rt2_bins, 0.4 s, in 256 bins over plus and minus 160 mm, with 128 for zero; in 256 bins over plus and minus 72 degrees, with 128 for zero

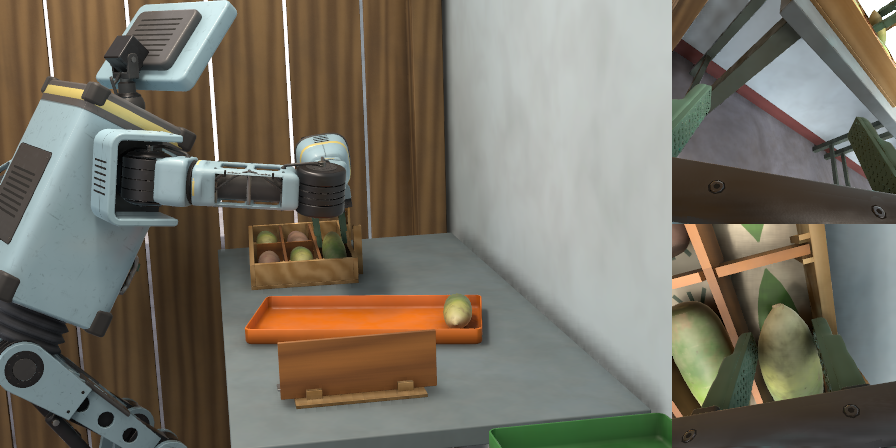R 526 -170 66, 10 -1 -99, 90 -43 10, 44. L 200 264 -6, 77 -58 -27, -36 -75 56, 110. Base. Camera -596 -2115 585, 49 84 -21, 86 -51 -5

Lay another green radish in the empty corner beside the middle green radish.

0 127 129 120 132 135 128 175 128 128 128 128 128 128 0 128 128 128
